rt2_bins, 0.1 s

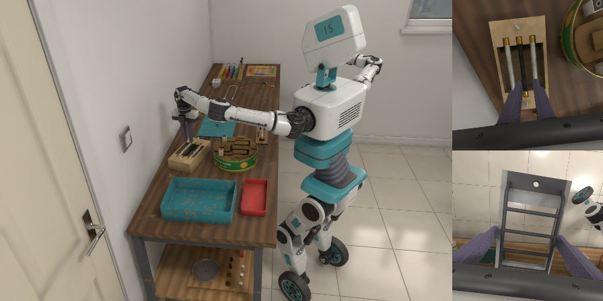R 418 -522 158, 0 0 -100, -58 81 0, 120. L 569 414 132, -2 0 -100, -89 -45 2, 21. Base. Camera -679 1252 1025, 63 -55 -54, -67 -74 -3

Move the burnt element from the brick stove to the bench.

0 128 128 128 128 128 128 37 128 129 124 128 128 127 212 128 128 128
